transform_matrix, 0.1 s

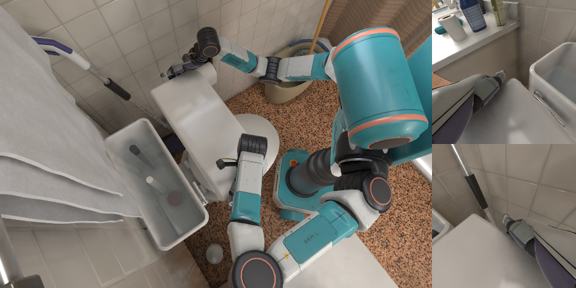R 666 -127 333, 4 62 -78, 84 -44 -31, 0, tips 54 100 78, 23 81 108, 4 66 109, -12 58 100, -30 54 90. L 407 214 330, 42 -3 -91, 54 -79 28, 0, tips 54 -100 78, 22 -74 107, 5 -63 107, -12 -59 102, -31 -61 93. Camera 426 351 1177, 6 -32 -95, -98 -20 0
right matrix: 0.540 0.841 0.035 0.666 0.647 -0.441 0.622 -0.127 0.539 -0.313 -0.782 0.333; gripper: 0.000; thumb: 0.054 0.100 0.078; index: 0.023 0.081 0.108; middle: 0.004 0.066 0.109; ring: -0.012 0.058 0.100; little: -0.030 0.054 0.090
left matrix: 0.725 0.542 0.424 0.407 0.608 -0.793 -0.026 0.214 0.322 0.277 -0.905 0.330; gripper: 0.000; thumb: 0.054 -0.100 0.078; index: 0.022 -0.074 0.107; middle: 0.005 -0.063 0.107; ring: -0.012 -0.059 0.102; little: -0.031 -0.061 0.093

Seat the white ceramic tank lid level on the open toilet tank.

right matrix: 0.528 0.848 0.046 0.688 0.657 -0.442 0.610 -0.111 0.538 -0.292 -0.791 0.374; index: 0.023 0.076 0.107; middle: 0.005 0.062 0.107; ring: -0.012 0.057 0.099; little: -0.030 0.052 0.089
left matrix: 0.728 0.548 0.413 0.429 0.609 -0.793 -0.021 0.229 0.316 0.267 -0.910 0.364; index: 0.022 -0.070 0.105; middle: 0.005 -0.061 0.105; ring: -0.011 -0.057 0.101; little: -0.030 -0.058 0.091
